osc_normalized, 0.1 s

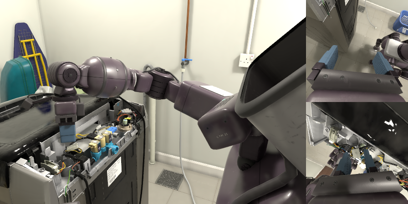R 779 7 104, -8 17 -98, 65 -74 -18, 36. L 501 276 64, 23 -74 -63, -97 -25 -6, 94. Camera 321 457 448, 37 -85 -37, -92 -40 1

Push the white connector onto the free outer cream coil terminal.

[0.000, 0.000, 0.000, 0.000, 0.000, 0.000, 0.23, 0.000, 0.000, 0.000, 0.000, 0.000, 0.000, -1.00]
